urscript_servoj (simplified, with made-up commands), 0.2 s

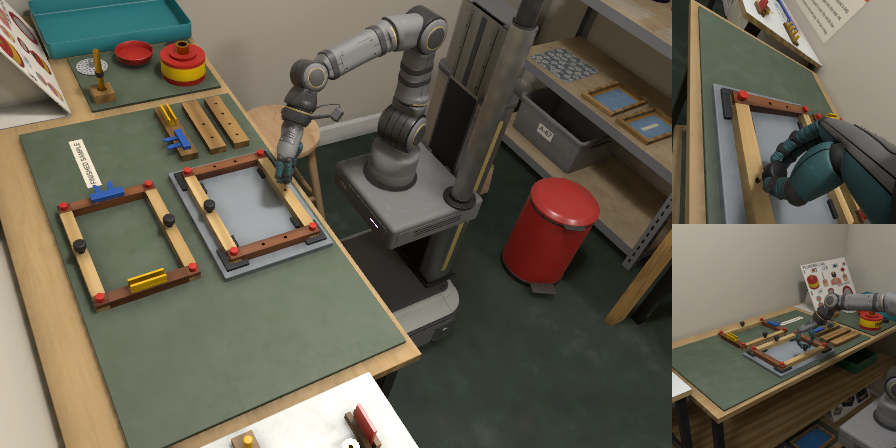R joints -24 -9 -18 111 23 48 -45, 439 94 87, -1 0 -100, 78 62 -1, 16, tips 13 24 104, 20 51 105, 6 53 106. Torso joints 327. Base. Camera 960 970 985, -43 -56 -71, -86 50 13
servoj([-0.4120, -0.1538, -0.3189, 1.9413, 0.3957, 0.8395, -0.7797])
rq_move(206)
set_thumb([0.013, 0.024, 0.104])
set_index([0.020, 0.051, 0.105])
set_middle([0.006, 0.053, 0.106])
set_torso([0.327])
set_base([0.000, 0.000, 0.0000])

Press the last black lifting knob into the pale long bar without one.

servoj([-0.4128, -0.1509, -0.3271, 1.9605, 0.4176, 0.8207, -0.8041])
rq_move(255)
set_thumb([0.016, 0.047, 0.096])
set_index([0.018, 0.041, 0.102])
set_middle([0.005, 0.040, 0.100])
